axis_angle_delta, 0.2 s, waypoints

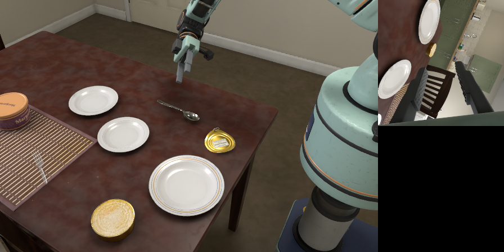R 538 167 919, -39 87 -30, -55 3 83, 44. Camera 118 844 1445, 38 -64 -67, -86 -51 0

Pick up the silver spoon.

position: 0.6 -0.1 -1.7; rotation: 0.02 -0.75 0.66 16.7
